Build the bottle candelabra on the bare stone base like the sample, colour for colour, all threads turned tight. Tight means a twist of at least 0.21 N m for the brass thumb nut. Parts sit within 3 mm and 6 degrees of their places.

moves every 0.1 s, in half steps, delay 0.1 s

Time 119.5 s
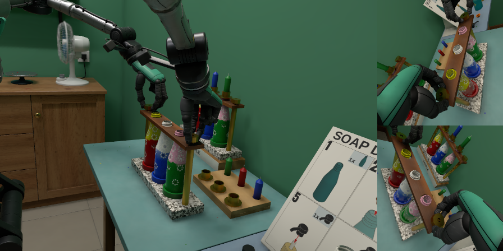C518 R509559409500600499546501589022t514528624i524564625m506564625r490541557l478541551e481485308 L475560467500600500408500539022t515472624i524435625m506435625r490457556l478459551e377488504

R499498502499580496500 L502498501498580500500
R500498502501590496500t505513496 L504498499500590500500
R500498502499600496500t505513497 L502498500500600500500
R500498502499606496500t504512497m500496498 L502498500500608502500e586526475
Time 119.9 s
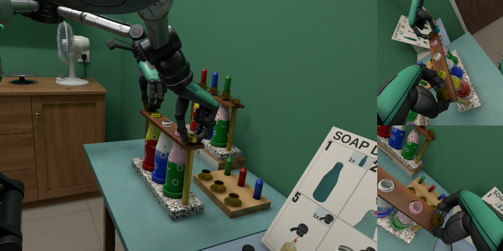C518 R508560409500600500592500539022t514528624i524564626m506564625r490543556l478542551e485488316 L475560467500600501454499589022t516472624i524435625m506435625r489457556l478459551e386497503

R500498502499608496500t504512497e515488603 L501498498499610502500
R500498502499608496500 L501496498499608502500
R500496502499608496500e503496604 L501496498500608502500e594506446
R502496501499608496500 L501496496500608502500
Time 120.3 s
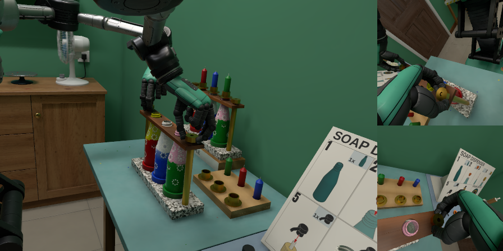C518 R508560409500600500596500472022t515527624i524564626m506564624r490543556l478542551e487487331 L475560467501600500520500598022t516471624i524435625m506435625r489457556l478459551e400500498

R502498500497608497500t504514496e493506590 L501496496500608502500e581498437
R500498500498608499500e486496586 L499498496502608501500
R500496500500598498500e483488572 L499496496502600501500t498486495l500499500
R502496500500560498500i498491497m500495498 L499496496503562503500
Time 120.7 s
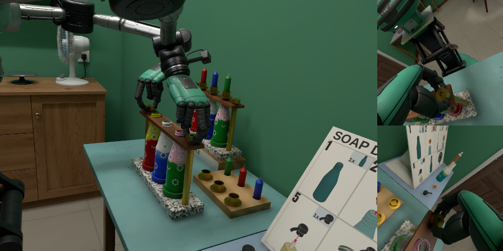C518 R508560409500600500543500410022t515528624i524564626m506564624r490543556l478542551e485487353 L475561467501600499587499550022t516471624i524435625m506435625r489457556l478459551e418499484

Rt505515496i498490497 L499496496503524503500
hold
hold
R502496500500498500500t503511497i499493498m500496499 L500496498500496500500t499490497i499504499m500505498
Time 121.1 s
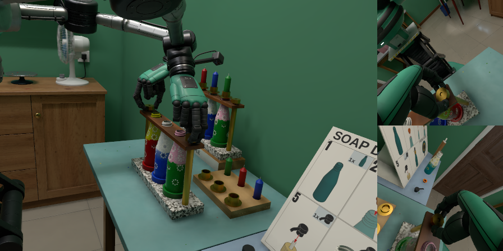C518 R508560409500600500534499406022t515528624i524564626m506564624r490543556l478542551e484487354 L475561466500600500591500541022t515472624i524435625m506435625r489457556l478458551e419499482

R502496500500492500500t501503500i500498500m500499500 L500496498500492500500t500497500i500501500m500501500
R502494500498484500500t500499500i500501500m500501500 L500494498500484500500t500501500i500499500m500499500
R501492498498470500500t500499500i500501500m500502500 L500492498500472500500t500501500i500498500m500499500
R501494498498440500500t500498500i500502500m500502500e501472469 L500494498500440500500t500502500i500498500m500498500e474498527
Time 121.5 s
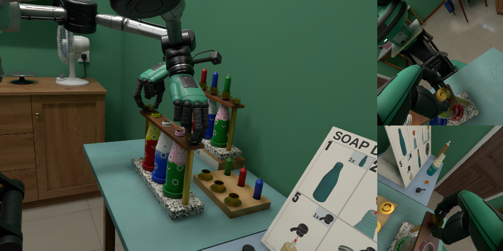C518 R508560409500600499541499409025t515526624i524566626m506565625r490543556l478542551e484487354 L475560466500600499588500548025t515473624i524434625m506433625r489457556l478458551e419500483

R500494500500408500500t500498500i500502500m500503500 L500494500500408500500t500502500i500498500m500498500
R500494500500392502500t500494500i500508500m500506500r500499502l500499501 L498494500500392500500t500506500i500494500m500494500r500501502l500501501
R498494500499390502500t500494499m500506500r500498504l501498503e502474415 L498496500498390499500r500501504l501502503e418496561
R498498499499390502500t500496500r500499503l501497504 L498498500498388499500m500496500l501502506
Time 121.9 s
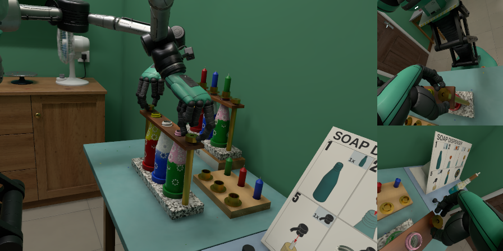C518 R509558409500600499592499462036t515521624i524572626m506571625r490542558l478541552e485480339 L476559466500600500533500595035t515478624i524428625m507428625r490458558l478459552e406499494

R498498500500390502500t500499500m500502500r500499506l501499505e494492402 L500496502498388499500m500498500r500501506l500501504e404488553
R500500498500390502500r500499505 L500500502498388499500l500500502
R500500500500392502500r500500504l500500502e486510402 L500498500500390498500r500501505l500500502e409480531
R500500500500398502500r500500502l500500502e489530412 L498498500500396498500
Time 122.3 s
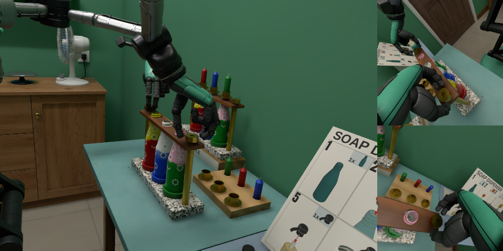C518 R508558409500600499595500530039t515519624i524574626m506573625r490540563l479540557e484479324 L476559467500600500464500593038t515480624i524427625m507426625r490459563l478460556e391498502

R500498500500404502500r500500502 L498498500500404498500
R501500498500412502500l500500502 L498500500498412499500l501500501e459454500
R502500500501422504500 L500500498498420499500l501500501
R502500500501428504500 L500500500500426498500e488460493
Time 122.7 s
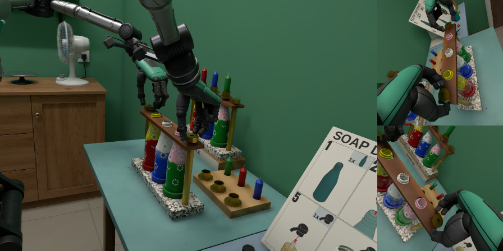C518 R508558409501600498551501586039t515519624i524574626m506573625r490540566l478539559e481485308 L475559467500600500411500545039t515480624i524427625m507426625r490460566l478460558e377488504

R502500501500428502500 L498500499500428500500e492494500
R502500500502426501500 L498500500500428500500l500501501e501520504
R502498500502426501500 L500498502500426500500e512534505
R500502500500420502500 L500500502500418500500e526534504
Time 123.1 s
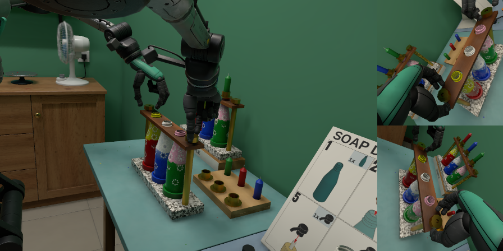C518 R509558409501600499502501600039t515519624i524574626m506573625r490540566l478539559e482491308 L475559467499600500400499495039t515480624i524427625m507426625r490460566l478461559e377490504

R500500500498406500500 L502500501500406498500
R500500500500396500500e526530570 L502500500500396498500l501500500
R500500500500390502500 L500500500500392500500
R500500500500388502500 L500498500500390500500
